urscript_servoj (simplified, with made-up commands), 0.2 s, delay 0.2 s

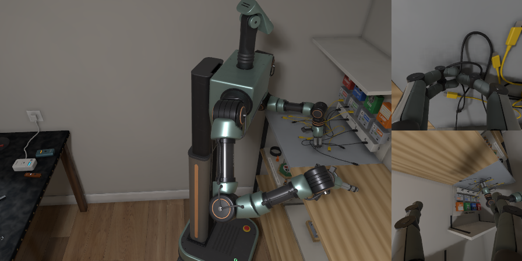R joints 11 40 122 86 -80 -127, 476 -177 286, 30 76 -58, -93 36 0, 126, tips 0 -75 146, 12 74 147, -12 74 147. L joints -7 27 111 23 -93 -66, 412 355 14, 15 4 -99, -27 96 0, 0, tips 0 8 130, 12 -5 131, -12 -3 131. Torso joints 799. Base. Camera 324 -1097 1096, -32 73 -60, 91 40 0
right: servoj([0.1878, 0.7064, 2.1207, 1.4925, -1.4015, -2.2152])
right: rq_move(0)
right: set_thumb([0.000, -0.075, 0.146])
right: set_index([0.012, 0.074, 0.147])
right: set_middle([-0.012, 0.074, 0.147])
left: servoj([-0.1277, 0.4714, 1.9326, 0.4093, -1.6247, -1.1460])
left: rq_move(255)
left: set_thumb([0.000, 0.008, 0.130])
left: set_index([0.012, -0.005, 0.131])
left: set_middle([-0.012, -0.003, 0.131])
set_torso([0.799])
set_base([0.000, 0.000, 0.0000])

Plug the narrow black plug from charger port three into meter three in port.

right: servoj([0.1880, 0.7064, 2.1198, 1.4927, -1.4017, -2.2158])
left: servoj([-0.1557, 0.7143, 2.0446, 0.5833, -1.5862, -0.9382])
left: set_thumb([0.000, 0.003, 0.127])
left: set_index([0.012, -0.002, 0.129])
left: set_middle([-0.012, 0.002, 0.129])
set_base([0.000, 0.000, -0.0001])
